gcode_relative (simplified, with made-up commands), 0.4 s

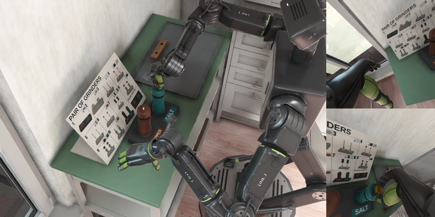R 512 -24 998, 1 -1 -100, 62 -78 2, 21, tips 15 28 124, 24 65 125, 6 65 125, -10 43 56, -22 42 51. L 475 369 1024, 0 0 -100, -100 0 0, 96, tips 15 12 123, 21 -106 124, 4 -106 125, -13 -107 122, -28 -104 102. Base. Camera 260 935 2085, 15 -60 -78, -97 -23 0

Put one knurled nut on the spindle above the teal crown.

T1 G91 G1 X0.1 Y-0.8 Z1.9 A-0.1 B0.6 C35.8 S29.0
T1 M100 (thumb) 0.5 -3.9 0.3
T1 M100 (index) 0.2 4.0 0.2
T1 M100 (middle) 0.0 5.0 0.2
T1 M100 (ring) 0.2 -0.3 1.7
